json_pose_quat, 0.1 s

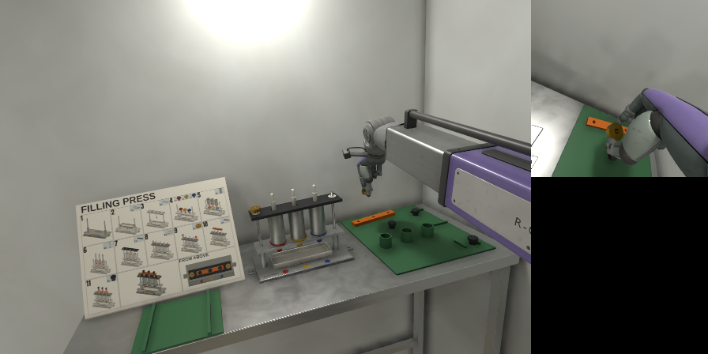R 816 -51 1016, 0 -1 -100, 97 -22 0, 7, tips 16 26 122, 16 64 123, 7 32 71, -8 29 65, -17 31 57. Base. Camera 8 356 1366, 95 -12 -29, -16 -98 -14
{"arm": {"position": [0.816, -0.051, 1.016], "rotation": [0.002, 0.782, 0.623, -0.003], "gripper": 0.007, "thumb": [0.016, 0.026, 0.122], "index": [0.016, 0.064, 0.123], "middle": [0.007, 0.032, 0.071], "ring": [-0.008, 0.029, 0.065], "little": [-0.017, 0.031, 0.057]}, "base": [0.000, 0.000, 0.000]}

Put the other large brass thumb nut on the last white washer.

{"arm": {"position": [0.796, -0.003, 1.046], "rotation": [-0.002, 0.725, 0.689, 0.001], "gripper": 0.000, "thumb": [0.017, 0.047, 0.115], "index": [0.019, 0.044, 0.117], "middle": [0.007, 0.033, 0.069], "ring": [-0.008, 0.029, 0.062], "little": [-0.016, 0.031, 0.058]}}
